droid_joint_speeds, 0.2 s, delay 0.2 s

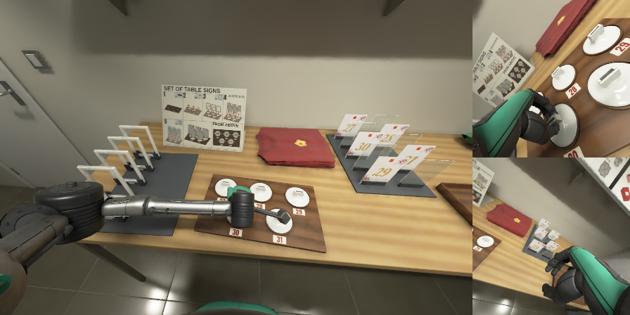R joints 100 121 -50 123 -77 94 -162, 238 -471 455, 1 0 -100, 98 -21 1, 22, tips 15 28 124, 24 65 125, 6 65 125, -10 40 66, -21 39 59. L joints 57 28 -90 113 17 -90 79, 396 19 44, 2 18 -98, -100 8 -1, 8, tips 15 -34 124, 24 -58 125, 7 -58 125, -11 -43 56, -22 -42 51. Torso joints 354. Base. Head 4 41. Camera 97 6 567, 73 6 -68, 8 -100 0

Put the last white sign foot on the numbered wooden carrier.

[0.00, 0.01, 0.00, 0.00, 0.00, 0.00, 0.00, 0.77, 0.000, 0.000, 0.000, 0.000, 0.000, 0.000, 0.000, 0.000, 0.000, 0.000, 0.000, 0.000, 0.000, 0.000, 0.000, 0.01, 0.02, 0.01, 0.04, 0.01, -0.02, 0.00, 1.00, -0.008, 0.050, 0.020, 0.004, -0.024, 0.010, 0.001, -0.021, 0.010, 0.000, 0.000, 0.000, 0.000, 0.000, 0.000, 0.000, 0.000, 0.000, 0.00, 0.00, 0.00]
